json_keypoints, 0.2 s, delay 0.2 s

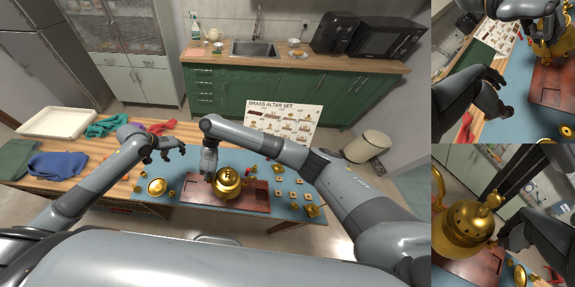R 387 63 203, -6 11 -99, -100 1 6, 0, tips 15 39 124, 24 55 126, 6 56 124, -13 42 57. L 455 233 214, 0 1 -100, -70 71 0, 52, tips 17 -12 123, 27 -81 125, 6 -81 125, -13 -40 66. Base. Camera 124 9 772, 60 7 -80, 11 -99 0
{"right": {"points": [394.5, 50.2, 321.9, 397.1, 63.4, 202.2, 377.2, 63.5, 203.5], "thumb": [15.2, 39.2, 123.5], "index": [24.1, 54.5, 125.7], "middle": [5.6, 55.8, 124.4], "ring": [-13.5, 42.3, 57.1]}, "left": {"points": [454.7, 232.7, 334.3, 429.3, 259.2, 214.4, 479.9, 207.6, 214.1], "thumb": [16.6, -12.3, 123.4], "index": [26.7, -81.0, 124.9], "middle": [5.6, -80.8, 124.8], "ring": [-13.1, -40.1, 66.2]}, "base": [0.0, 0.0, 0.000]}

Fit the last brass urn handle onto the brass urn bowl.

{"right": {"points": [394.6, 50.2, 318.9, 397.3, 63.5, 199.3, 377.1, 63.7, 200.6], "thumb": [15.2, 39.1, 123.6], "index": [24.1, 54.6, 125.7], "ring": [-13.3, 41.5, 57.6]}, "left": {"points": [454.6, 232.6, 334.3, 429.2, 259.2, 214.5, 479.9, 207.5, 214.2], "thumb": [16.7, -12.1, 123.3], "index": [27.0, -81.2, 124.9], "middle": [5.6, -80.9, 124.7], "ring": [-13.3, -39.9, 65.7]}}
